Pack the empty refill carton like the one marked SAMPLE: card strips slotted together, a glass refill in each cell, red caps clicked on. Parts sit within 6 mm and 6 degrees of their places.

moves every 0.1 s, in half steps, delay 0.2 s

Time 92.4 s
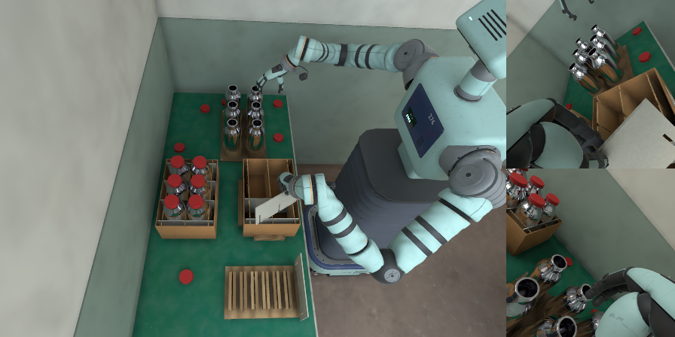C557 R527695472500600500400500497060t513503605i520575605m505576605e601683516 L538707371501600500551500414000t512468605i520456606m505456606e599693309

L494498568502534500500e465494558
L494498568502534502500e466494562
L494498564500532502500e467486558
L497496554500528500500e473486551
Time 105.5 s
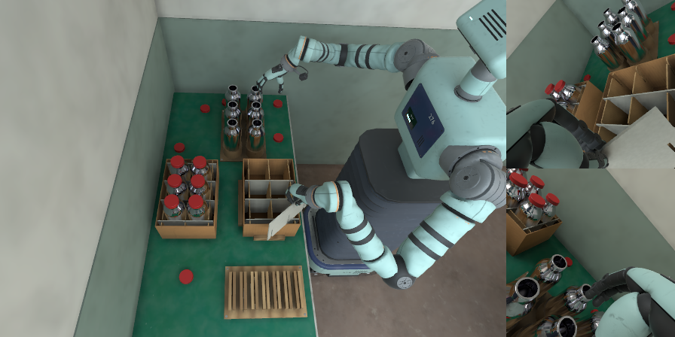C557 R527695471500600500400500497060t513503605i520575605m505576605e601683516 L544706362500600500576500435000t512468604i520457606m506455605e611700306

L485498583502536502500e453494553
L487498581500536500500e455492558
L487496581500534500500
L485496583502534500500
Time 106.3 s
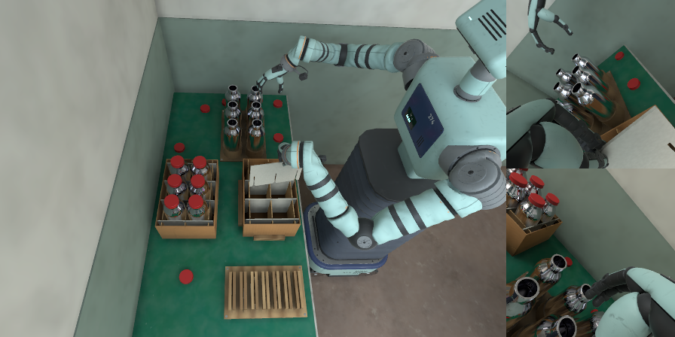C557 R527695472500600500400500497060t513503605i520575605m505576605e601683516 L537707400500600500532500405000t512468604i520457606m506455605e590696330

L488496571502530500500e462450544
L491496554502522500500e468454532
L496498530502514502500t503493498i500500499m499504499e481470519
L499498510
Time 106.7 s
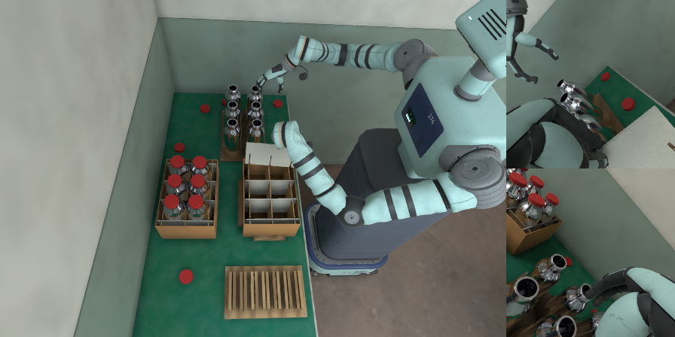C557 R527695472500600500400500497060t513503605i520575605m505576605e601683516 L534707417501600500507500400000t512468604i520457606m506455605e582687343

hold
hold
hold
L502496498
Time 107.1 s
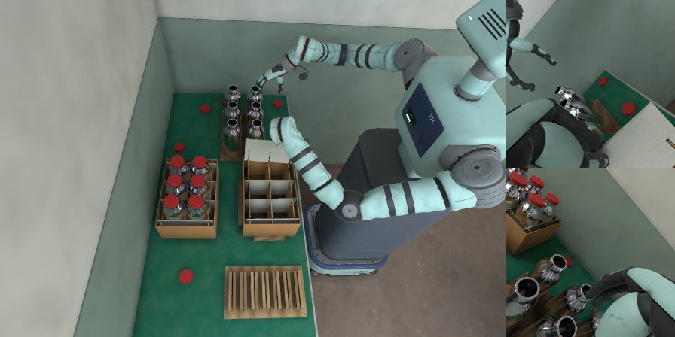C557 R527695472500600500400500497060t513503605i520575605m505576605e601683516 L534707420500600500503500400000t513468605i520457606m505455606e580683345

hold
L502496496
L502496494
hold
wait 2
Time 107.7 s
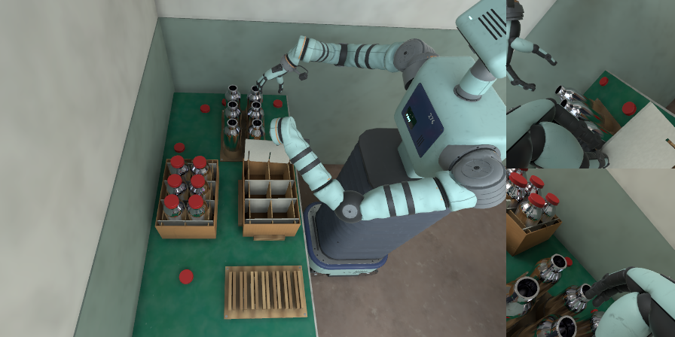C557 R527695472500600500400500497060t513503605i520575605m505576605e601683516 L533707420500600501503501400000t513468605i520457606m505456606e580683345

L506510498510492505500
L508522498518486509500
L508522496514490509500t501493498i500500499m500502499
L506516496
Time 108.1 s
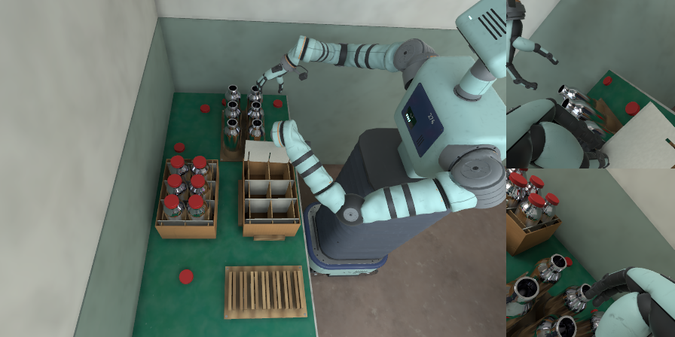C557 R527695472500600500400500497060t513503605i520575605m505576605e601683516 L534709420498600505507506400000t513468605i520457606m505456606e581685344

L506512498500500500500
L506512498e498498494
L502516498500500496500e494494492
L496522498500500494500e496494500
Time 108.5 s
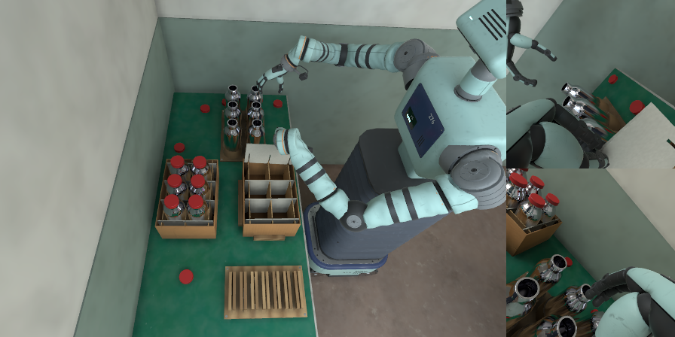C557 R527695472500600500400500497060t513503605i520575605m505576605e601683516 L535713420495599509510509401000t513468605i520457606m505455606e585691342

L494530498500500494500
L498536498
L500542498e504508502
L502544498e500502498
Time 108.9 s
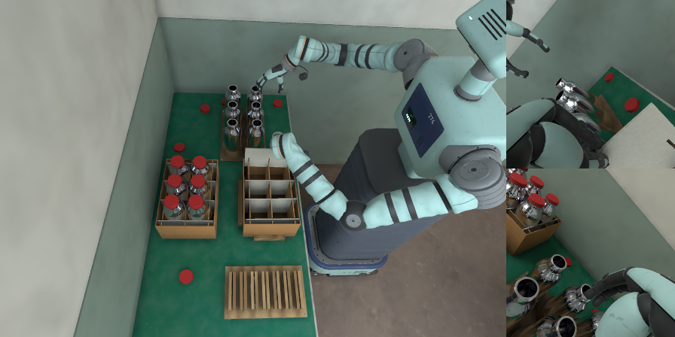C557 R527695472500600500400500497060t513503605i520575605m505576605e601683516 L534720420499600509510509401000t513468605i520457606m505455606e585690341

L502542498500500500500e504506502
L502540498e508510508
L502540498
L502536498
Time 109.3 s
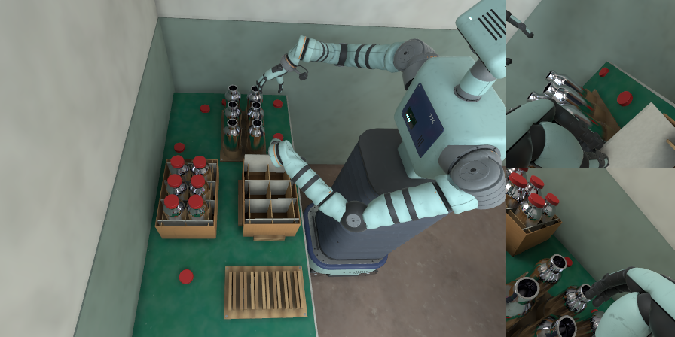C557 R527695472500600500400500497060t513503605i520575605m505576605e601683516 L534730420499600509510509401000t513468605i520457606m505455606e586692342

L502532498
L502528498
L502514498
hold
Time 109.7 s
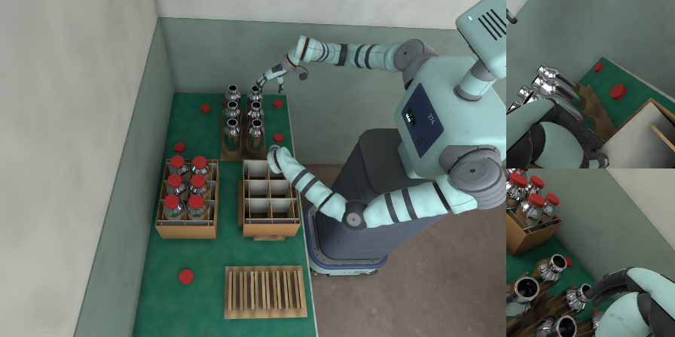C557 R527695472500600500400500497060t513503605i520575605m505576605e601683516 L534739420499600509510509401000t513468605i520457606m505455606e588695344

hold
Lt500501500i500499501m500498500
Lt501501500i500498501
hold
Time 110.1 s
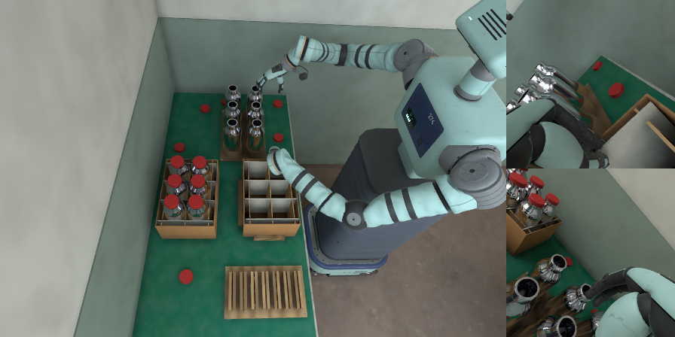C557 R527695472500600500400500497060t513503605i520575605m505576605e601683516 L533740420499600509510509401000t513468605i520457606m505455606e588695344

Lt502501500i500498501m499498500
Lt501501500
Lt500501500
Lt499502500i500498501m500498500
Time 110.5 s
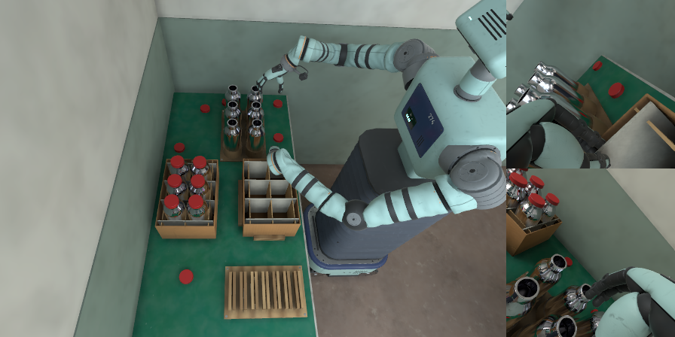C557 R527695472500600500400500497060t513503605i520575605m505576605e601683516 L533740420499600509510509401003t514470605i520455607m505453606e588695344

Lm500498500
Lt499502500i500498501m499498500
Lt499502500
Lt499502500
Lt499502500
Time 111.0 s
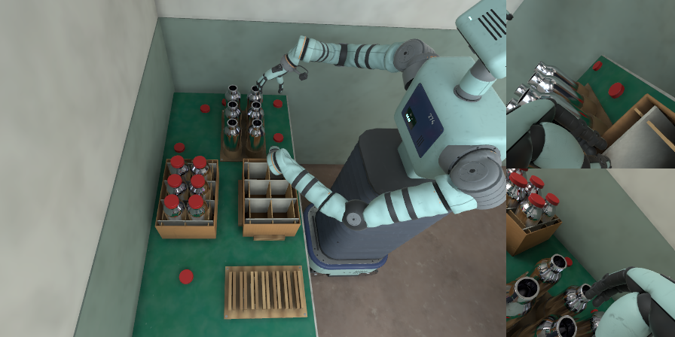C557 R527695472500600500400500497060t513503605i520575605m505576605e601683516 L533740420499600509510509401007t513472605i520453607m504450606e588695344

R500498496 L504494498t500499500i500498499m502499500
R493510482500498500500 L502472498t500501500i500495498m502496500
R484526465e484524467 L502448494
R473540448502496500500e477532453 L502440472500490500500
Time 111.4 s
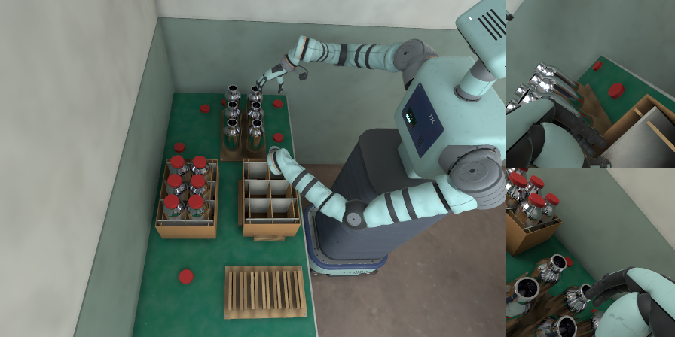C557 R527695472500600500400500497060t513503605i520575605m505576605e601683516 L534740420499600509510509401010t512474605i520451607m504450606e588695344

R465550438502496502500 L501442450500482498500
R467554438500496502500 L502454428500474498500
R473552446500496502500 L501464412500468498500
R486544467 L503468408498466498500
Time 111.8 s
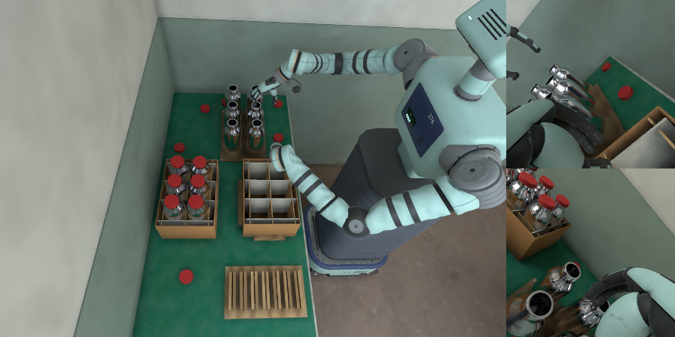C557 R520704462500600501400500495060t513503605i520575605m505576605e596689507 L533728414499600509517509402015t512474605i520447605m505446606e587693336

R497534486 L503470408498464498500
R500518496 L501472408498464496500
L501472408498466496500e531492440
R502498500 L499470408498466498500e531492444
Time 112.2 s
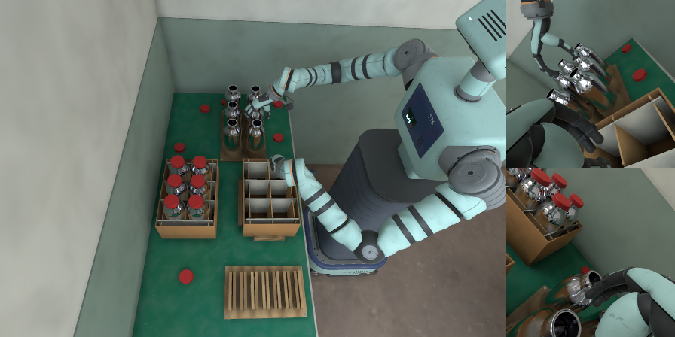C557 R516715454500600501400500493060t513503605i520575605m505576605e595693501 L533721394497600507542508410016t512474605i520446605m505446606e593693318

L499470408498466498500
L501472408498466498500
L501472408498464498500
L501470410498464498500
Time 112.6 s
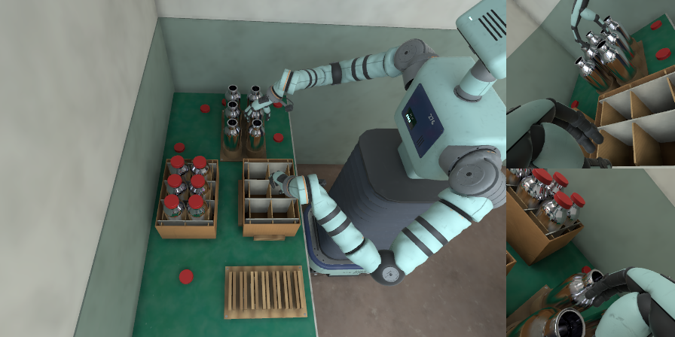C557 R516716454499600500400500493060t513503605i520575605m505576605e595694501 L533715374497600506565506424016t512474605i520446605m505446606e600691304

L501470410496466498500
L501470410496466498500e530476462
L501470410498466498500
L501472408498466498500
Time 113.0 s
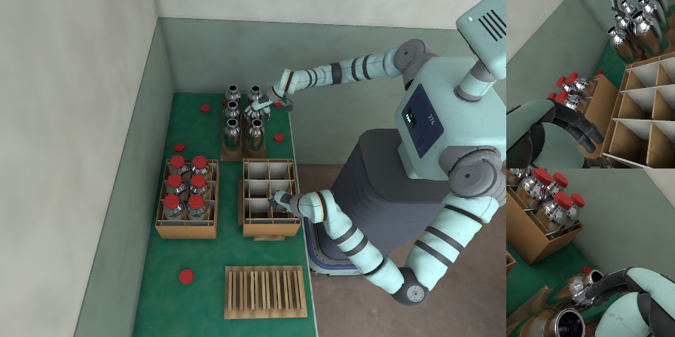C557 R516716454499600500400499493060t513503605i520575605m505576605e595694501 L533709353497600504583504445016t512474605i520446605m505446606e608685292

L499470410498464498500
L501470410496464498500
L501470410496466498500
L501470412498466498500e521472477
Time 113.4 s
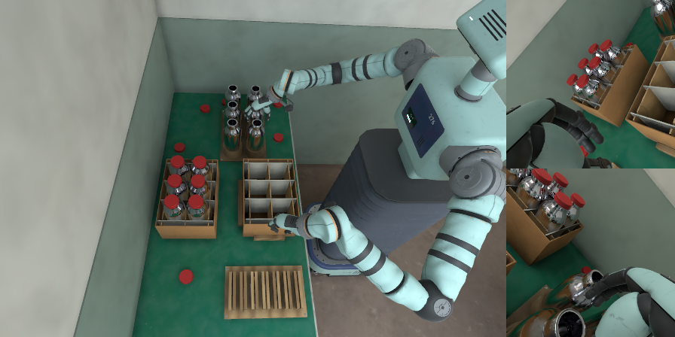C557 R516716454499600501400499493060t513503605i520575605m505576605e595694500 L533703332498600503595503469016t512474605i520446605m505446606e615678284

L501472416498468498500e517476483
L502478434496474500500
L500482456498482500500
L501488478498490500500
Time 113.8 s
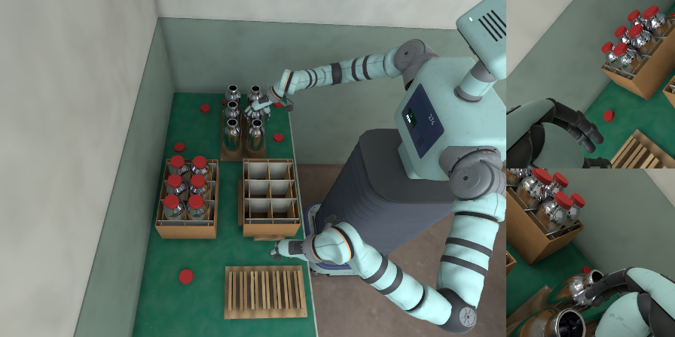C557 R516716454499600501400499493060t513503605i520575605m505576605e595694500 L533697312500600501600501495016t512474605i520446605m505446606e620671278

hold
hold
hold
hold
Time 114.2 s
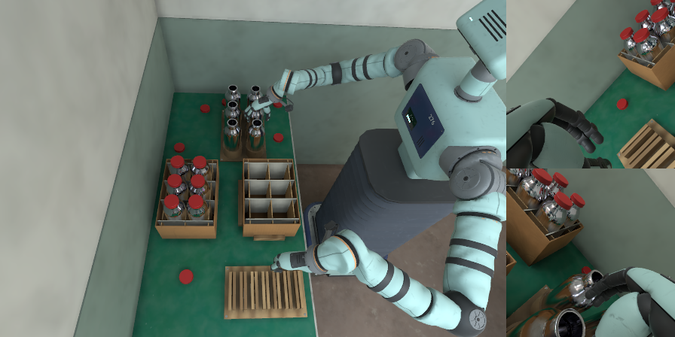C557 R516716454499600501400499493060t513503605i520575605m505576605e595694500 L533695306500600500600500504016t512474605i520446605m505446606e622668277

hold
L502498504
hold
hold
hold
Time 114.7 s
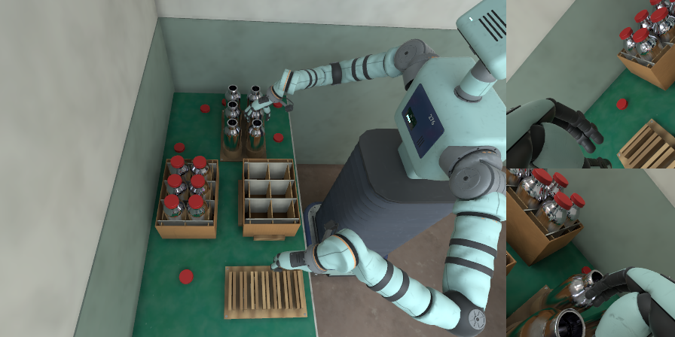C557 R516716454499600501400499493060t513503605i520575605m505576605e595694500 L532695306500600499600500503016t512474605i520446605m505446606e622669277

R502514502t500503500i500494500m500495500 L504496502
R502530504498500500500
R502532504t500503500i500494500m500495500
R502528502t500503500i500495500m500495500
R502518502t500503500i500495500m500495500
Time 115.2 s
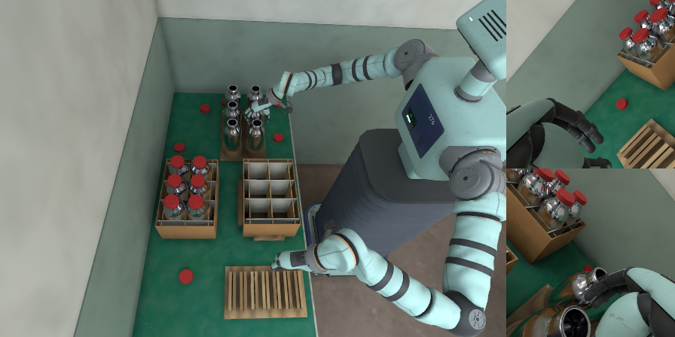C557 R516719454500600500400500493055t513504605i520571605m505572605e596695500 L533695306500600499600500503016t512474605i520446605m505446606e622669277

R502508500t500503500i500495500m500495500
R502502500t500504500i500495500m500495500
Ri500495500m500495500
Rt500504500i500495500m500495500
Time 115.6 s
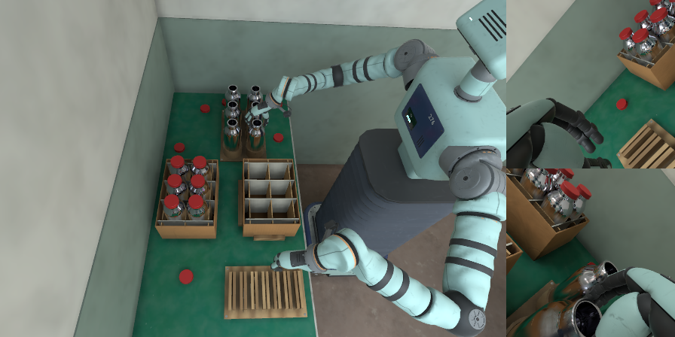C557 R516724454500600500400500493046t513507605i520565605m505567605e598696500 L533695307500600499600500503016t512474605i520446605m505446606e622669277

Rt500504500i500495500m500495500
Rt500500499i500501500m500495500
Rt500501500i500499500m500499500
Rt501518497i499492498m500493497
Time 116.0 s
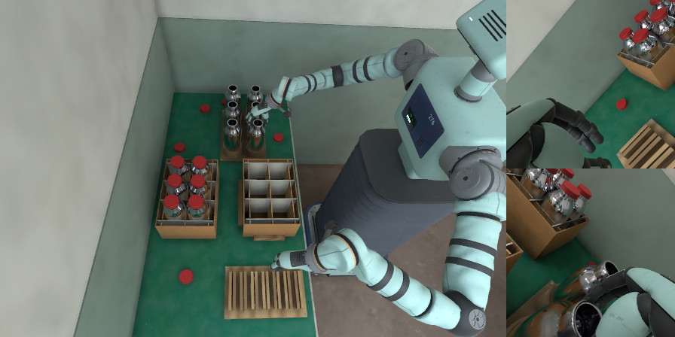C557 R516724454500600500400500493038t513510605i520561605m505561606e598697500 L533695306500600499600500503016t512474605i520446605m505446606e622669277

R502494502t502532492i499485496m499487494
R502474502t502528493i499487496m499488495
R502452500t502531492i498485496m499486495
R504440500t503532490i498484495m500485494
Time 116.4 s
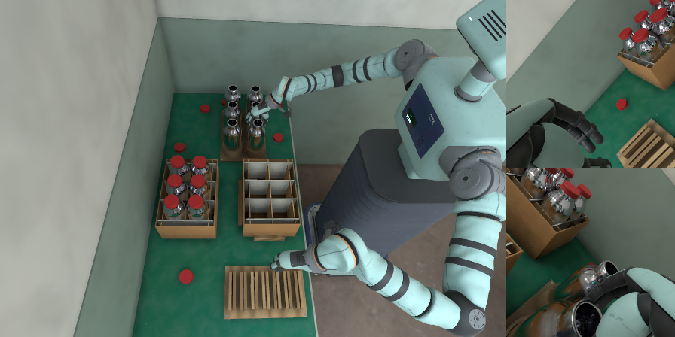C557 R516724454500600500400500493034t513512604i520560605m505559605e598697500 L533695307500600499600500503016t512474605i520446605m505446606e622669277

R502430502t503534489i498483495m500484494
R502418500t504538486i498481494m500482493
R502408496t504541484i498478493m499480492
R505404484500498498500m499480491
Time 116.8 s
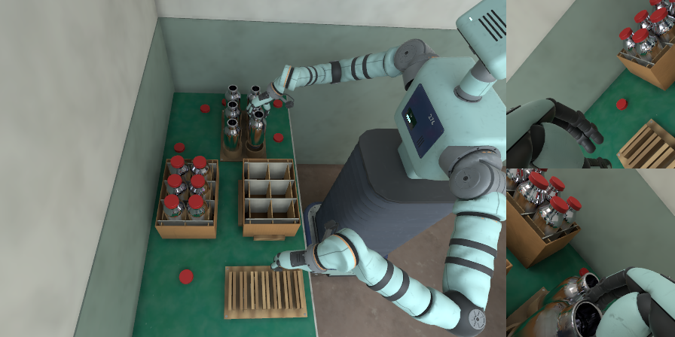C557 R516710454499600500400499493034t513513604i520560605m505559605e594693501 L533695307500600499600500503016t512474605i520446605m505446606e622669277

R512410467500494498500
R519440439500490500500
R527472415500486500500
R529488405500484500500
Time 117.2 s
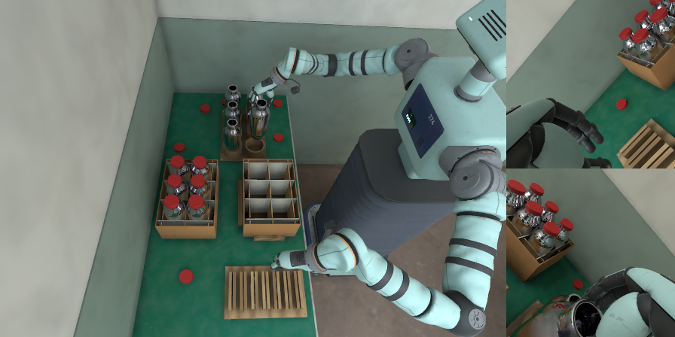C557 R518691448500600500401500490033t513513604i522559605m504559605e586684500 L533695307500600499600500503016t512474605i520446605m505446606e622669277

R530496401500484500500
R529498403498484500500
R529498405498484500500e481506437
R529496405500484500500 L502496502
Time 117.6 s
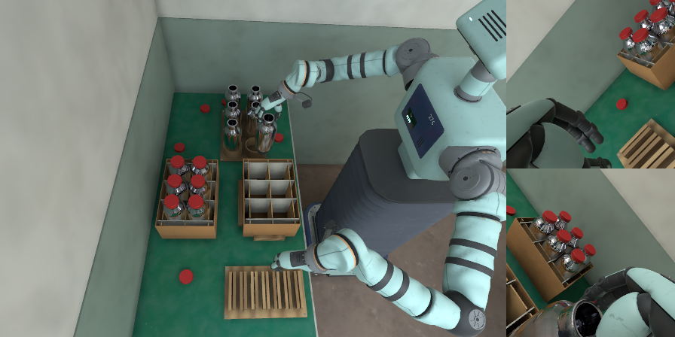C557 R524690427500600500402500478033t513513604i522559605m504559605e580682490 L533695306500600499600500503016t512474605i520446605m505446606e622669277

R529498403498484500500
R529498403498486500500
R531496406498486500500
R531496406498484500500
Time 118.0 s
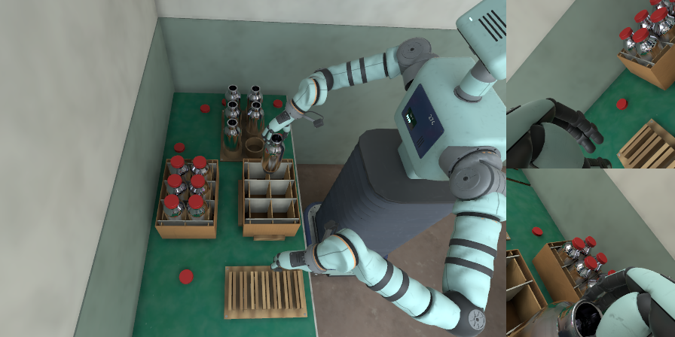C557 R530690405500600500406500466033t513513604i522559605m504559605e576683475 L533695306500600499600500503016t512474605i520446605m505446606e622669277

R529498405500484500500
R529498405498484502500e487468443
R529496411498486502500t504541483i495478492e478446459
R522496435498488500500e480446471
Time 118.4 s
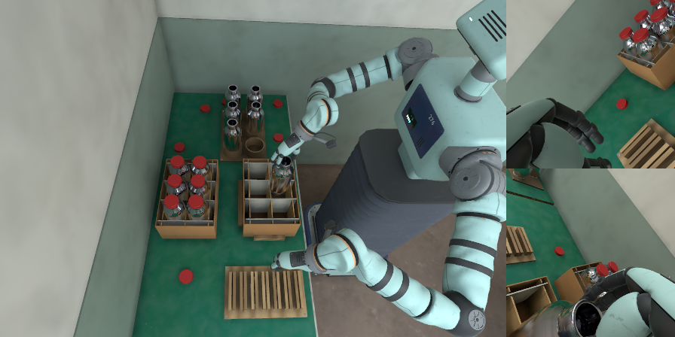C557 R536691383500600501410501456033t513513604i522559605m504559605e573680460 L533695306500600499600500503016t512474605i520446605m505446606e622669277

R514496459498492500500e487460481
R509496480e495480490
hold
R502494504
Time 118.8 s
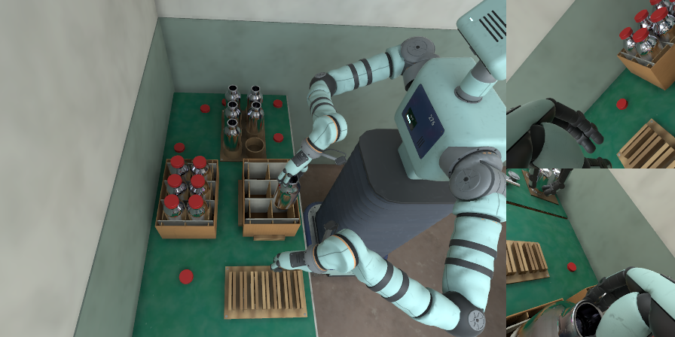C557 R540691369500600501414500449033t513513604i520560605m503559605e570670452 L532695306500600499600500503016t512474605i520446605m505446606e622669277

hold
hold
hold
hold
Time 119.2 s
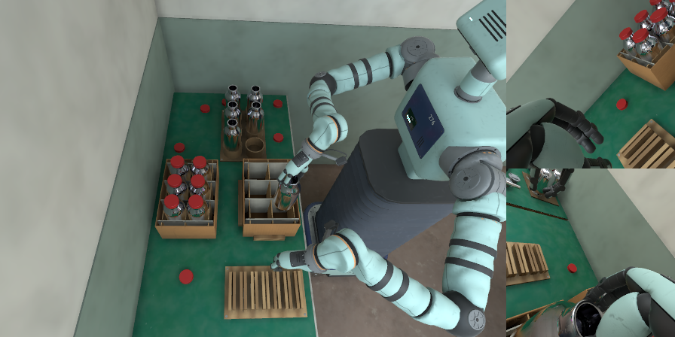C557 R540691369500600500414500449033t513513604i520560605m503559605e569669452 L533695306500600499600500503016t512474605i520446605m505446606e622669277

R502496504
hold
hold
R504496502
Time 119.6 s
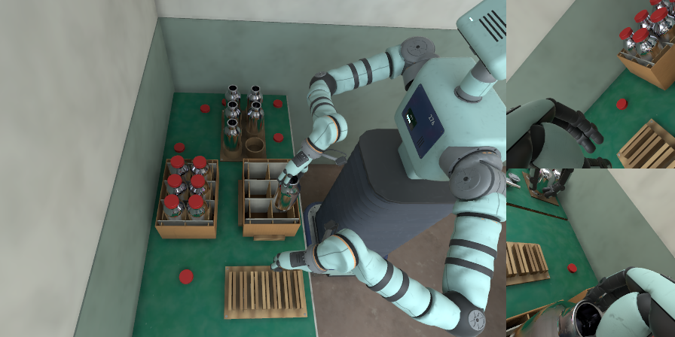C557 R540691369500600500414500449033t513513604i520560605m503559605e569669452 L533695306500600499600500503016t512474605i520446605m505446606e622669277

hold
R504508502
R504528502498500498500
R504540502496500496500
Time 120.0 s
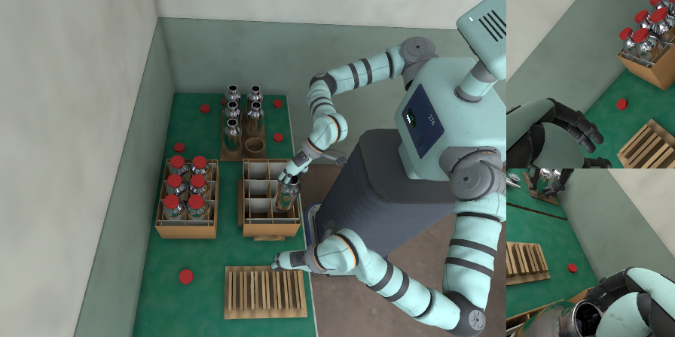C557 R540691369500600500414500449033t513513604i520560605m503559605e569669452 L533695306500600499600500503016t512474605i520446605m505446606e622669277

R504542502t503541484
R502540502
R502536502
R504534502
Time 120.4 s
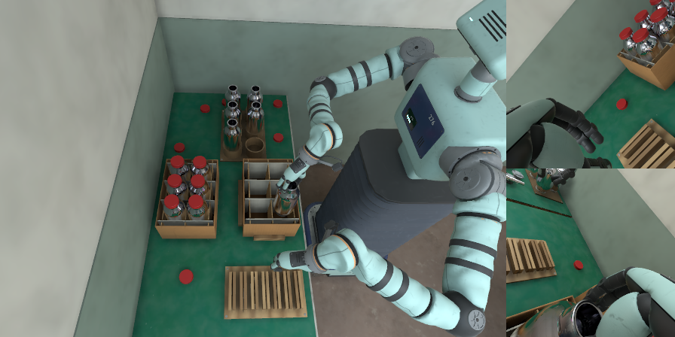C557 R540701369502600498414501449033t513513604i520560605m503559605e571674454 L532695306500600499600500503016t512474605i520446605m505446606e622669277

R504536502
R502542504
R502552504
R502554502
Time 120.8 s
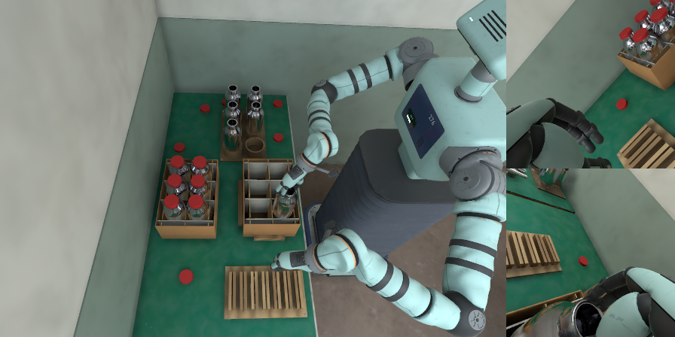C557 R540710369502600498414501449033t513513604i520560605m503559605e573679454 L533695306500600499600500503016t512474605i520446605m505446606e622669277

R502548502
R502538502
R502526502t502541483
R504516502
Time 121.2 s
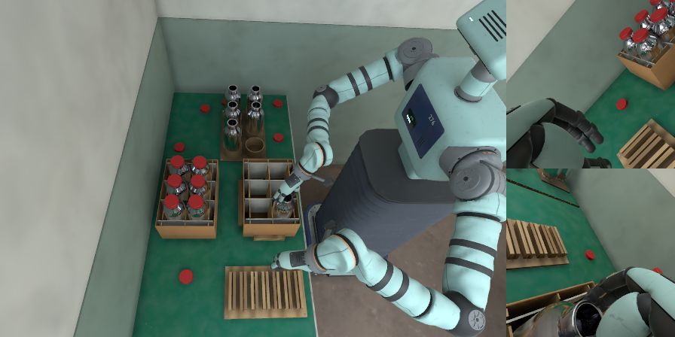C557 R540722369502600499414501449033t513513604i520560605m503559605e576684455 L532695306500600499600500503016t512474605i520446605m505446606e622669277

hold
hold
hold
Rt501522495i498488497m501489496
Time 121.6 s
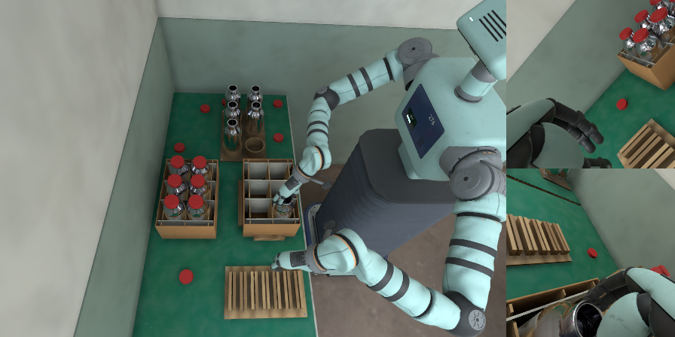C557 R540726369502600498414501449033t511513604i519559605m503559605e577686455 L533695306500600499600500503016t512474605i520446605m505446606e622669277

Rt501500500i500499500m500499500
Rt500499500i500501500m500501500
Rt500499500i500502500m500502500
Ri500502500m500502500
R502498502t500499500i500503500m500503500
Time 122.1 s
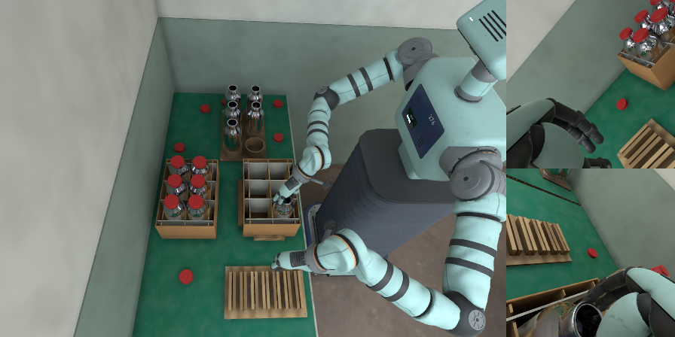C557 R540726369502600498414501449038t511510604i519561605m503561605e577686455 L533695306500600499600500503016t512474605i520446605m505446606e622669277

Rt501494499i500509500m501509500
Rt501492500i500513500m501513500
Rt502493500i500511500m502512500
Rm502506500
Rt501499500
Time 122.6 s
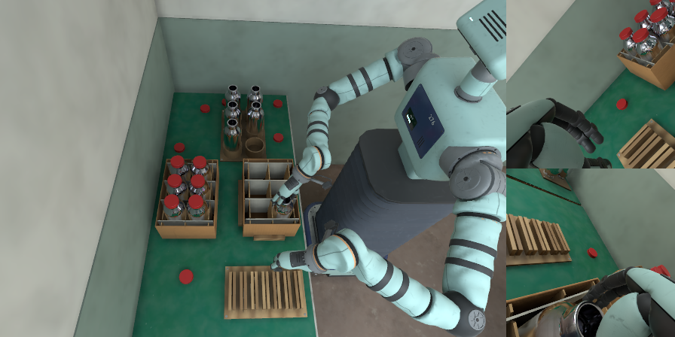C557 R540726369502600498414501449051t511506604i519570606m503569605e577686455 L533695306500600499600500503016t512474605i520446605m505446606e622669277

hold
R502482502
R502458502
R495440512t500501500
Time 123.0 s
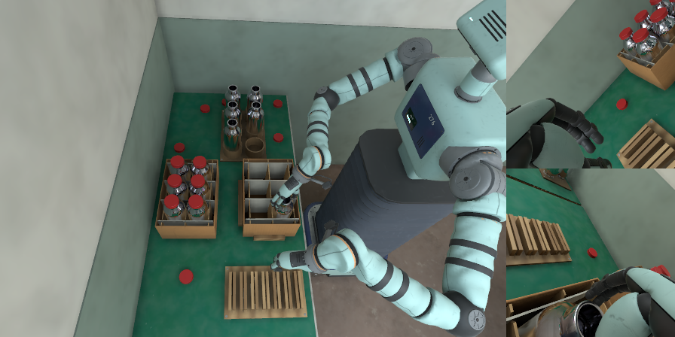C557 R540726369502600498414501449060t513502604i520576605m505575605e577686455 L533695306500600499600500503016t512474605i520446605m505446606e622669277

R484432531500504500500
R473444555500510500500e482474539
R462472576500512500500
R453490588500514500500
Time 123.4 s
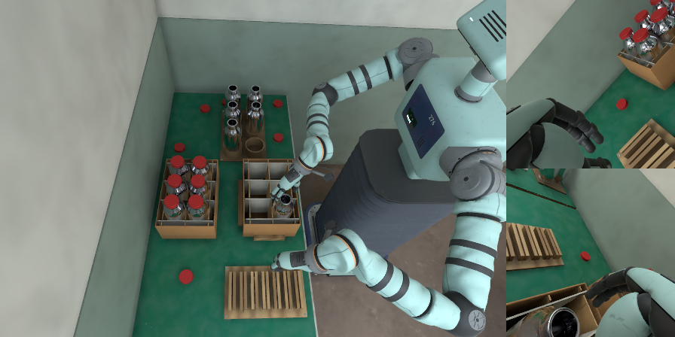C557 R538714372502600498413500450060t513503604i520576605m505575605e575682457 L533695306500600500600500503016t512474605i520446605m505446606e622669277

R451498589500514500500
R451498589502514500500
R451496587502514500500
R451496587502514502500
